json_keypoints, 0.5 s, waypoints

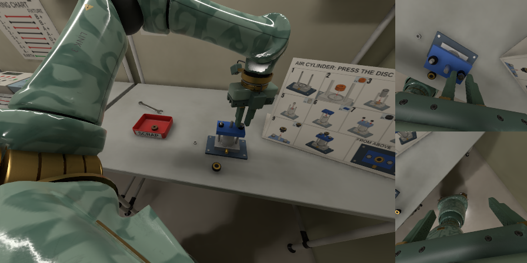R 464 -227 264, 0 0 -100, 0 -100 0, 110. L 512 161 132, 0 -1 -100, 76 -66 1, 20. Base. Head 42 44. Camera 181 55 395, 54 48 -69, 67 -75 0
{"right": {"points": [464.1, -227.2, 383.6, 463.7, -162.2, 263.6, 463.6, -292.2, 263.6]}, "left": {"points": [511.1, 162.0, 251.5, 526.5, 148.3, 131.6, 496.6, 174.3, 131.4]}, "base": [0.0, 0.0, 0.000], "head": [0.729, 0.765]}

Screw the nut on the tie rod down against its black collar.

{"right": {"points": [464.4, -227.2, 383.3, 463.9, -162.2, 263.3, 463.9, -292.2, 263.4]}, "left": {"points": [511.4, 161.7, 251.9, 518.4, 153.8, 132.0, 504.5, 168.2, 131.9]}, "base": [-0.2, 0.0, 0.000]}
